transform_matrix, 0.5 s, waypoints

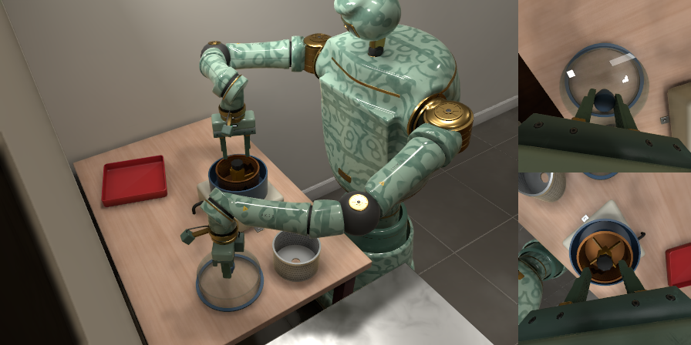R 459 -124 973, -1 0 -100, 91 -42 0, 50. L 620 104 829, 0 -1 -100, -56 -83 1, 33. Base. Camera 877 724 1695, -38 -66 -65, -85 52 -3
right matrix: 0.416 0.909 -0.006 0.459 0.909 -0.416 -0.002 -0.124 -0.004 -0.004 -1.000 0.973; gripper: 0.050
left matrix: 0.826 -0.564 0.002 0.620 -0.564 -0.826 -0.009 0.104 0.007 0.006 -1.000 0.829; gripper: 0.033
base: 0.000 0.000 0.000

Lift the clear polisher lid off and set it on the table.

right matrix: 0.409 0.913 -0.003 0.457 0.913 -0.409 -0.002 -0.126 -0.003 -0.002 -1.000 0.943
left matrix: 0.827 -0.563 0.000 0.620 -0.563 -0.827 -0.006 0.104 0.004 0.005 -1.000 0.828; gripper: 0.056
